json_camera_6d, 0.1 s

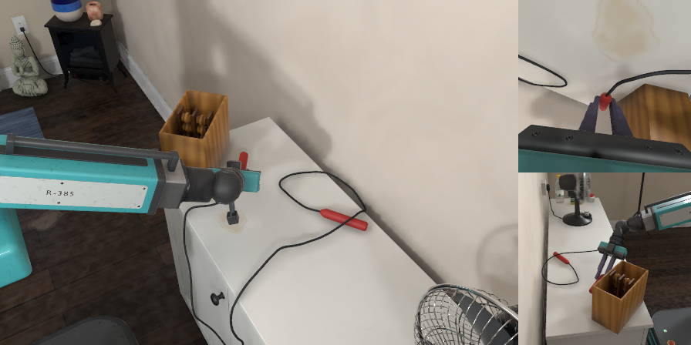R -51 2 1249, 8 -11 99, -99 -8 7, 24. Camera 921, 1 -72 -69
{"arm": {"position": [-0.051, 0.002, 1.249], "rotation": [-0.072, 0.991, 0.114, -0.994, -0.081, 0.072], "gripper": 0.024}}

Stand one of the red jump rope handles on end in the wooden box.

{"arm": {"position": [-0.044, -0.036, 1.225], "rotation": [-0.077, 0.997, -0.008, -0.993, -0.076, 0.087], "gripper": 0.009}}
